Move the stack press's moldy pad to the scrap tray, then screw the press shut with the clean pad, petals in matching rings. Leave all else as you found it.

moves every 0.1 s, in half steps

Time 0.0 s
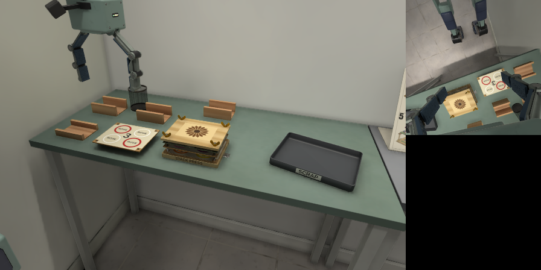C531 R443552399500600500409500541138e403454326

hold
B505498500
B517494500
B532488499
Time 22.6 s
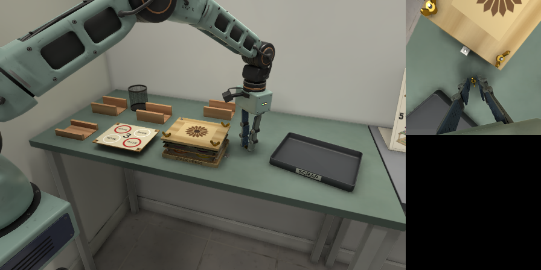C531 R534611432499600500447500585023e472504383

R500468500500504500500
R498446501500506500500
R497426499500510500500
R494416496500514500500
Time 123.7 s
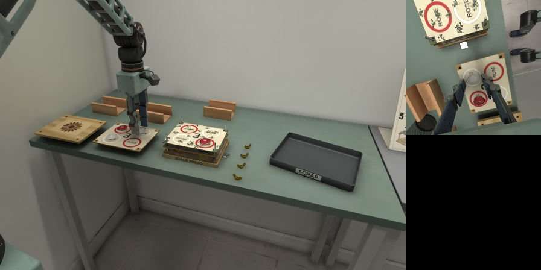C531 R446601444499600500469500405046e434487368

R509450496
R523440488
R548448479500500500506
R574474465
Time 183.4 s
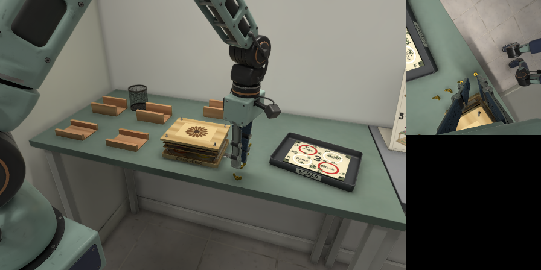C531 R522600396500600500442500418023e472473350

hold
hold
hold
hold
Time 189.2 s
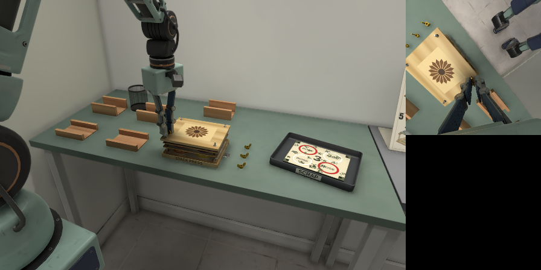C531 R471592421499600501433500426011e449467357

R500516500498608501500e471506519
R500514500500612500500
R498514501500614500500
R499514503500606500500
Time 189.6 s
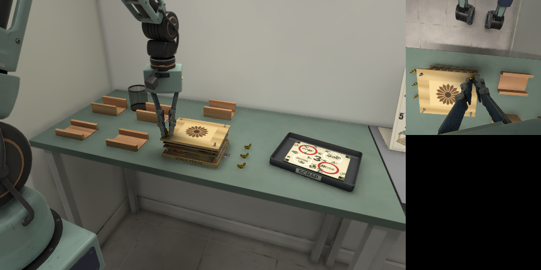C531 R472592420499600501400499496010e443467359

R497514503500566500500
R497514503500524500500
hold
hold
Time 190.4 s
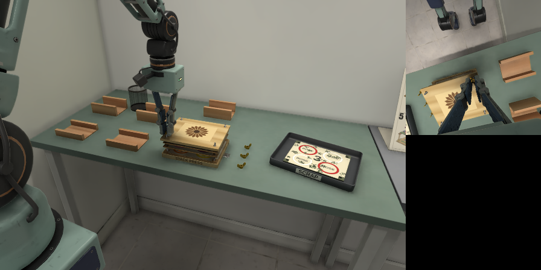C531 R471591421499600500406499534010e441467359

R501488502500454500500
R501496502500412500500
R500500500500394500500
R500500500500390500500
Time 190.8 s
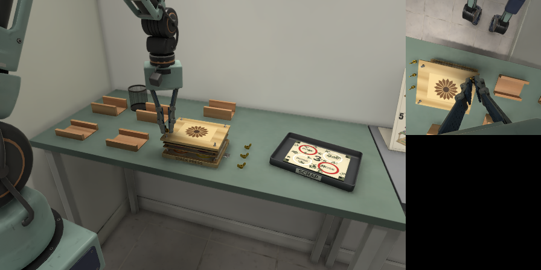C531 R471590421499600500404499471010e444466357

R500500500500388500500
R500500500500398500500
R500500500500436500500
R500500500501478502500
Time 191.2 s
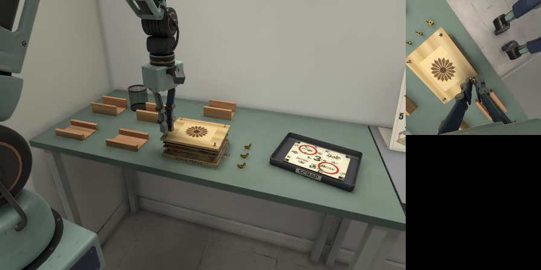C531 R472590421499600500438500422010e448466356

hold
R500500500500500500500
R500502500
R500506500
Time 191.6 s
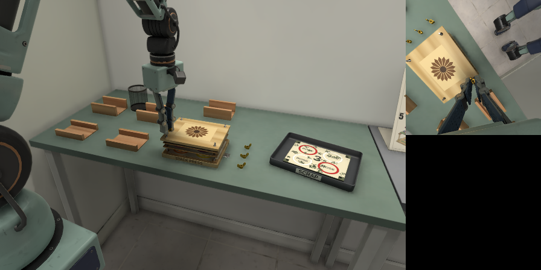C531 R472590421499600500438500422010e449466355

R499510498
R497512499
R498512501
R501512502
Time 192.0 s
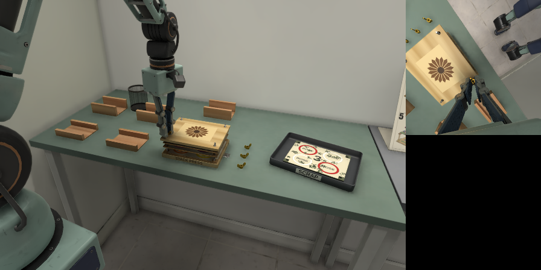C531 R471593421499600500438499422010e449467357

R503510501500508500500
R503506501500546500500
R503504501500588500500
R503504501500608500500
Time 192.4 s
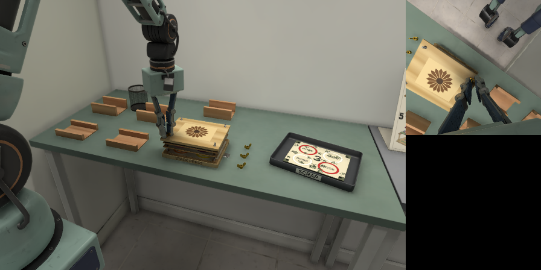C531 R471594421499600500411499455010e447467358

R503504501499612498500e467502515
R503504501499612498500
R503504501500606500500
R501504502502568499500
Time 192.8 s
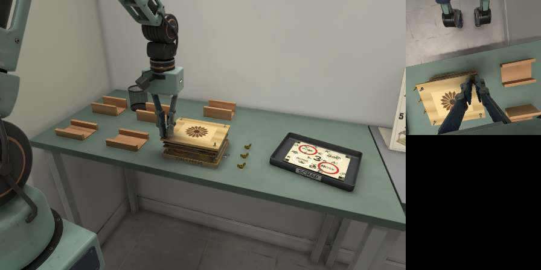C531 R471594421499600500405499530010e441468361

R501504502502526499500
hold
hold
R501504502500500500510
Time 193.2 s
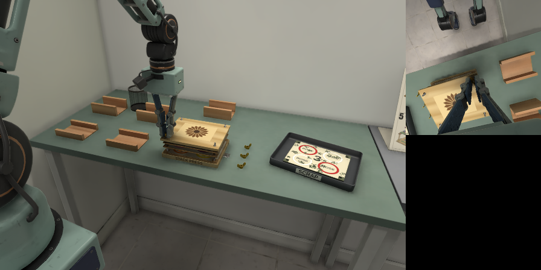C531 R471594421499600500406499535010e440468361

R501504502500500500507
hold
hold
R502498505
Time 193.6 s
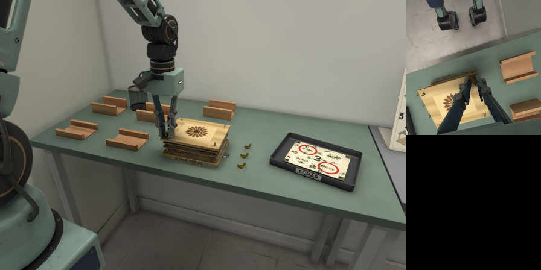C531 R471594421499600500406500535017e440468361

R508498518
R510500528
R512500532
R509498525
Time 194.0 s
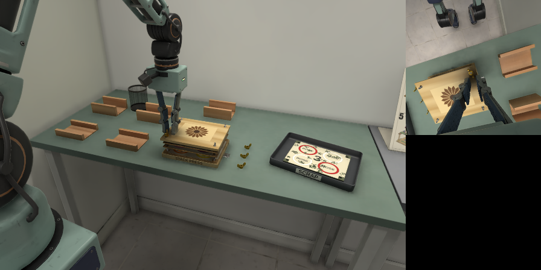C531 R474594427499600500406499535017e442471364

hold
hold
hold
R500500500500500500483
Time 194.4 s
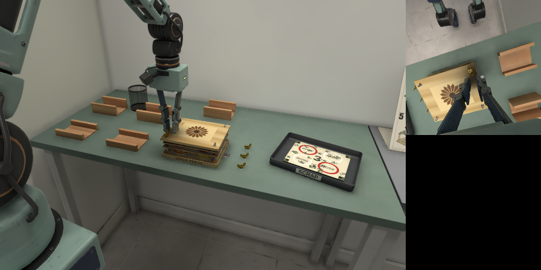C531 R474594428499600500406499535017e442471365

hold
hold
hold
hold
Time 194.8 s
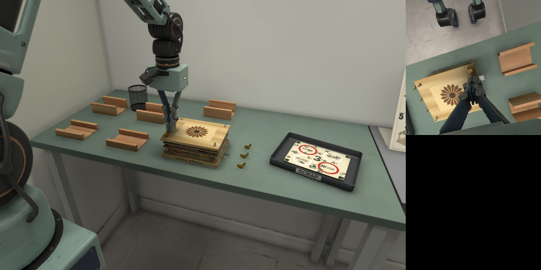C531 R474594428499600500406499535000e442471365

hold
R509498496
R527496488
R527496473500496500500
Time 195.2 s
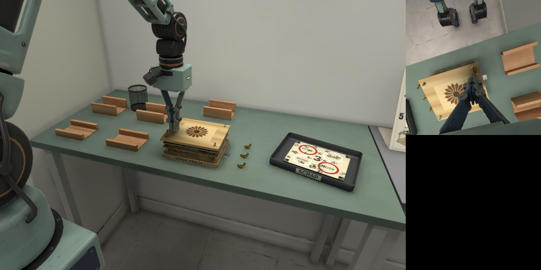C531 R477593426499600500406499534000e443471365

R507498451500490500500
R485498446500484500500
R475498454502482499500
R466500473500482500500
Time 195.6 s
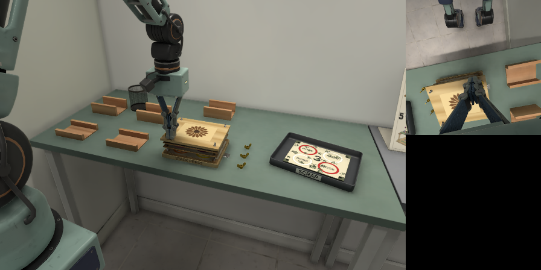C531 R474593415500600501403499523000e442466357

R456500493498482501500
R457502510498484501500
R464502518500484500500
R480500529500482500500
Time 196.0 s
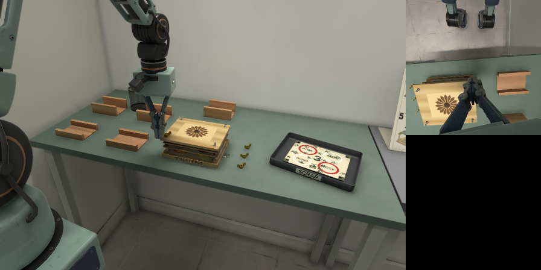C531 R466593418500600500401500510000e440465356

R494500540500482500500
R505500546500484500500
R513500536500484500500
R525500522500482500500
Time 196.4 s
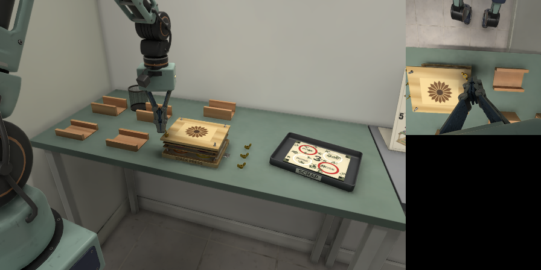C531 R467593425500600500400500499000e441468361

R540500511500482500500
R545500502503484501500
R538500492501484502500
R525500478500482500500
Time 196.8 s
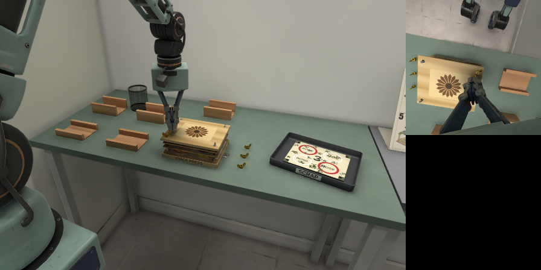C531 R475593426499600500401499486000e446470362

R516502462499482498500
R507500456502482499500
R496500462500484500500
R482500473500484500500
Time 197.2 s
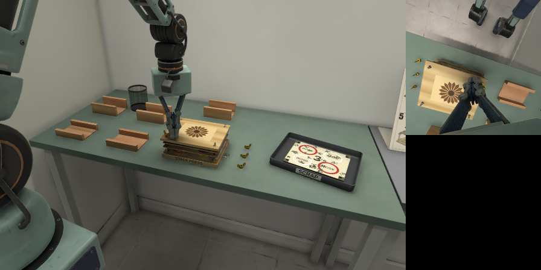C531 R477593418499600500404500473000e447467357

R465500480500482500500
R459500487498482501500
R460500498498484501500
R469500514500484500500
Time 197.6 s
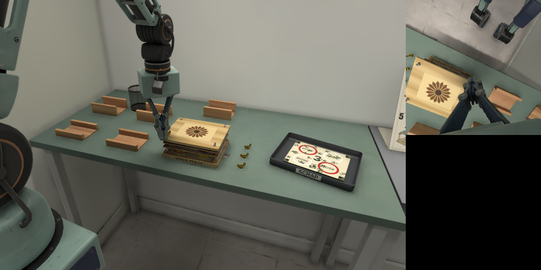C531 R468593415499600500409499460000e444465354

R474500531500482500500
R481500541500482500500
R494500540500482500500
R512500532500484500500
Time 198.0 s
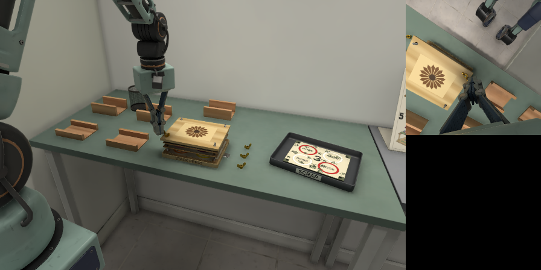C531 R465593423500600500415499447000e444467358

R530500528500484500500e512516521
R536502523501484502500
R535502511501484502500
R534500494502482499500
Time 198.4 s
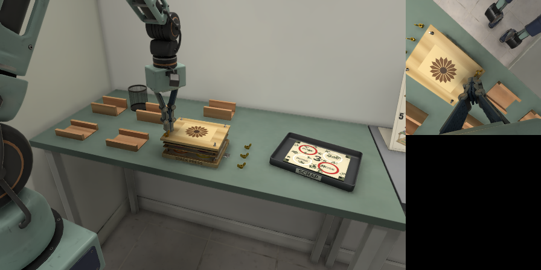C531 R473593427499600500422499437000e448470362

R533498477501482497500
R527498466500484500500
R515500465500484500500
R498502466500482500500
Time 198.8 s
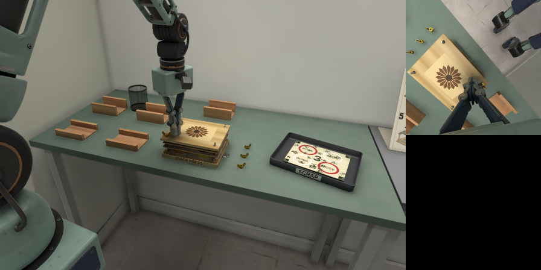C531 R478593421499600500430500429000e451468358

R479500463500482500500
R471500469500484500500
R467500480500484500500
R466500497498482501500
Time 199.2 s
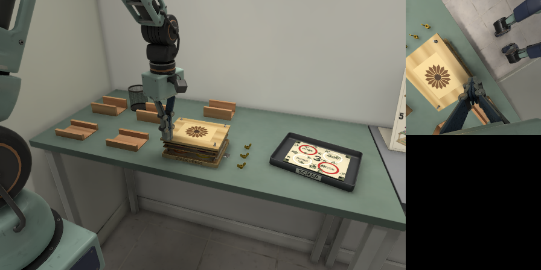C531 R472593415499600501440500420000e448465353

R461500515498482501500
R464500527500482500500
R474500531500482500500
R493500534500484500500
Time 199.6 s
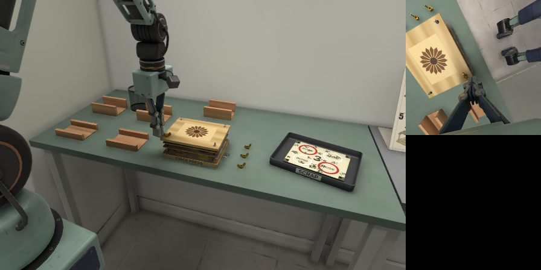C531 R465593419500600500451500413000e447466355

R509502540500484500500
R521502539500482500500
R527502527501482502500
R533500511503484501500
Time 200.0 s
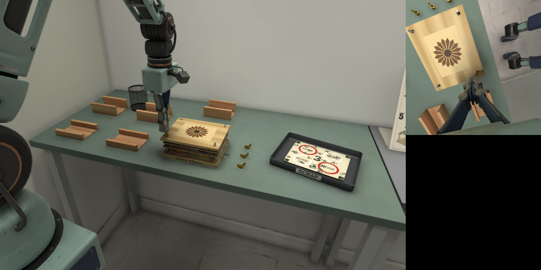C531 R469593427499600500464499407000e450470360

R541500495502484499500
R541498484502482499500
R530500478500482500500
R515500469500484500500
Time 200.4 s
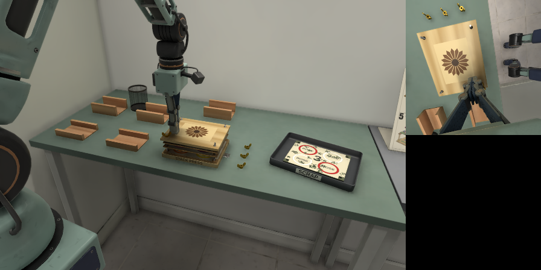C531 R477593423499600500477500403000e454470358

R499500459500484500500
R490500458500482500500
R483500466499482498500
R474500481499484498500
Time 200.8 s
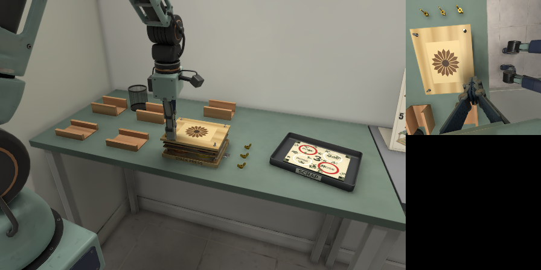C531 R475593416500600500488500401000e454466353

R458500494500484500500
R454500505498482501500
R463500514498482501500
R476502515500488500500
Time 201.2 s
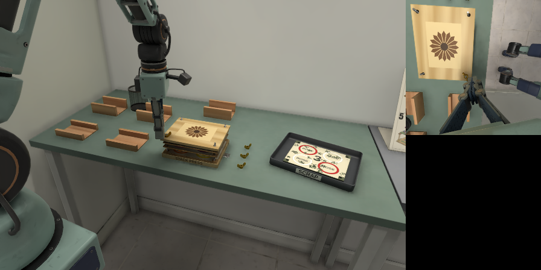C531 R466593417500600500502500400000e451465352

R483506510501494502500
R485506506
hold
hold
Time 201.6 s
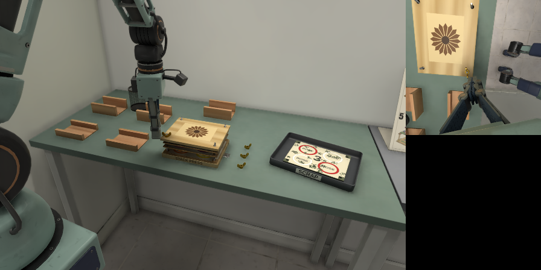C531 R464594418499600500504500400000e451466354

hold
hold
R500500500500500500523
hold
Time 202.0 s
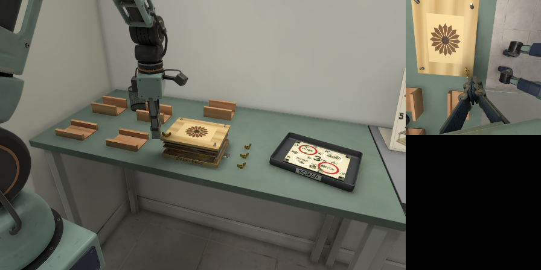C531 R464594418499600500504500400001e451466354

hold
hold
hold
hold
R501500502500502500500
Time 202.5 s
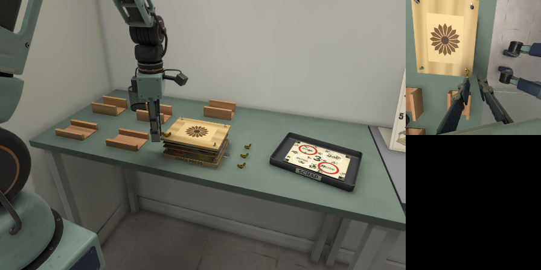C531 R464594418499600500504500400023e451466354

R505500511500512500500
R511500519500522500500
R520500515500526500500
R529500507500526500500
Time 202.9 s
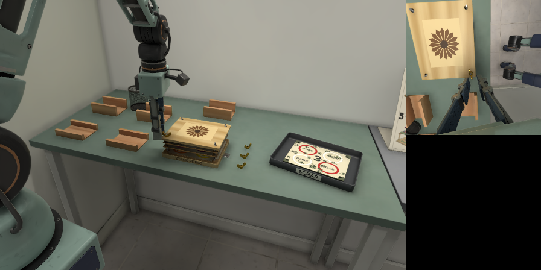C531 R466594421499600500488500401023e451467356

R538500501499528498500
R526502499500526500500
R511502500500516500500
hold
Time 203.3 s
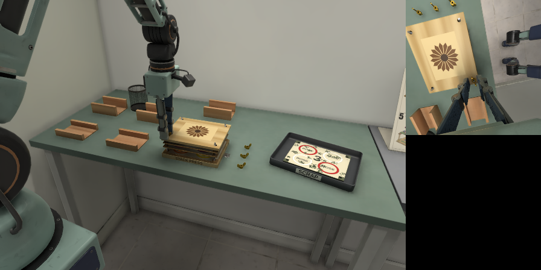C531 R471594421499600500473500404023e452468356

R502502499
R502502499500500500477
hold
hold
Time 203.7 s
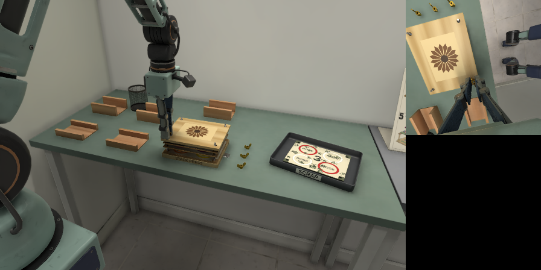C531 R471594420499600500473500404011e452468356

hold
hold
hold
R500500504500506500500
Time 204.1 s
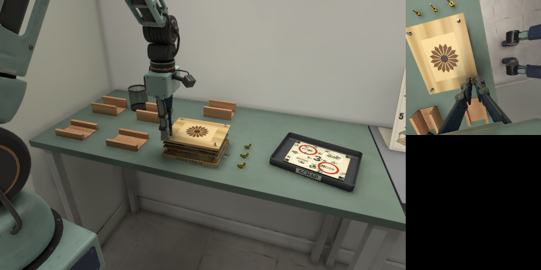C531 R471594421499600500472499404010e452468356

R500500504500544500500
R500500504502576499500
R500500504501558497500
hold
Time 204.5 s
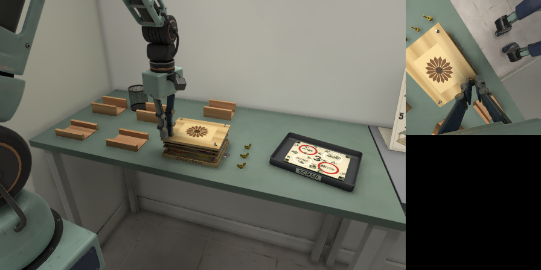C531 R471594420500600499440499420010e450468357

R502500504500508500500
hold
R500500504502504499500
hold
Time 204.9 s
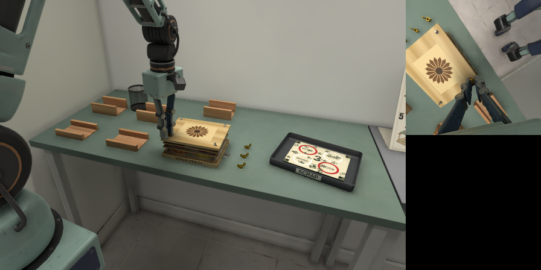C531 R471594420499600499439499421010e450468358

hold
R502500504502506499500
R502500504502510499500
hold
hold
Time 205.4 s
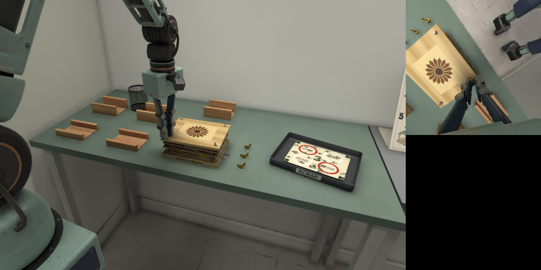C531 R471594420499600499437499422011e449468357

R500500504502506499512
hold
hold
hold
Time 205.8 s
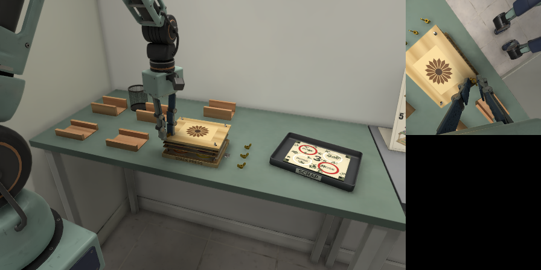C531 R471594421500600500436500423022e449468357

R500498500
R503476501500500500500
R511454500500496500500
R541460499500484500500
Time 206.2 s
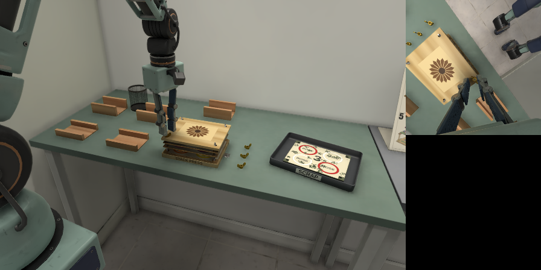C531 R472589421500600500436500423023e449466355

R574480498500472500500
R593496498498466501500e541516508
R595500497500466500500e544520511
R598502498500464500500e549522507
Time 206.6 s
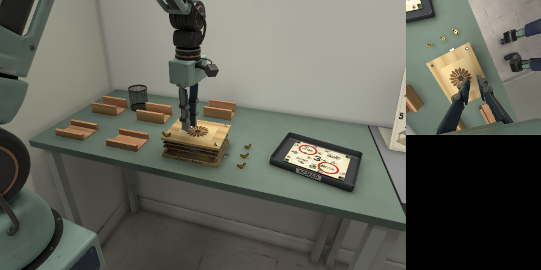C531 R490587421499600500456500410023e457469355

R598500498500464500500
R598500498502464499500
R595500497502464499500
R597502497500464500500
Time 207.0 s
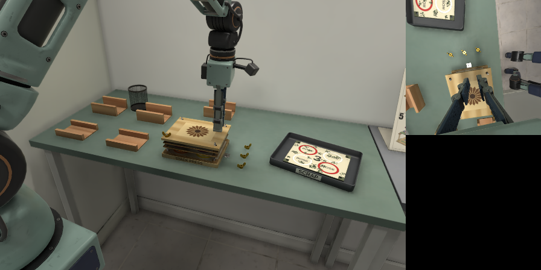C531 R512586420499600500482500402023e469475356

R591506499500464500500
R576522499501462497500
R556540497501464497500
R530560500502466499500
